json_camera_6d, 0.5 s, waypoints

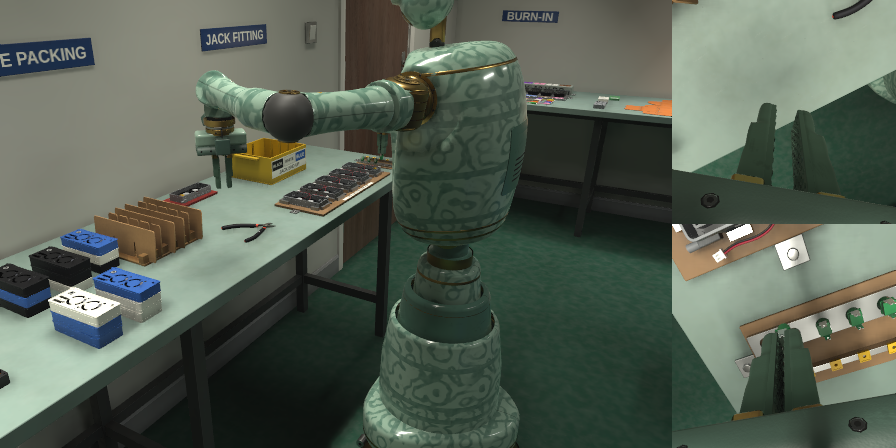R 169 -270 2058, -2 93 38, -80 -24 55, 3. L -262 -97 1306, -1 92 39, 96 -10 27, 13. Base. Camera 607, 0 -92 -38
{"right": {"position": [0.169, -0.270, 2.058], "rotation": [-0.604, 0.291, -0.742, -0.796, -0.240, 0.555], "gripper": 0.003}, "left": {"position": [-0.262, -0.097, 1.306], "rotation": [-0.294, -0.373, 0.880, 0.956, -0.103, 0.275], "gripper": 0.013}, "base": [0.000, 0.000, 0.000]}

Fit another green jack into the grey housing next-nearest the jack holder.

{"right": {"position": [0.140, -0.252, 1.978], "rotation": [-0.952, 0.011, -0.306, -0.288, -0.368, 0.884], "gripper": 0.000}, "left": {"position": [-0.262, -0.097, 1.306], "rotation": [-0.293, -0.373, 0.880, 0.956, -0.103, 0.275], "gripper": 0.013}, "base": [0.000, 0.000, 0.000]}
